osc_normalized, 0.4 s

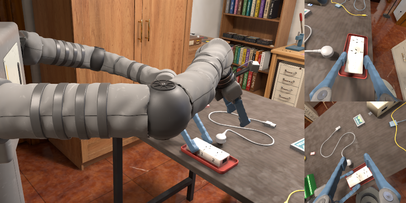R 743 -29 162, 54 20 -82, 10 -98 -18, 59. L 650 19 35, 34 -64 -68, -88 -47 0, 58. Camera 259 -767 558, 24 89 -40, 97 -25 4

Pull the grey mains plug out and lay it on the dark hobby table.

[0.000, 0.000, 0.000, 0.000, 0.000, 0.000, 0.04, -0.071, 0.137, 0.378, 0.000, 0.000, 0.000, 0.06]
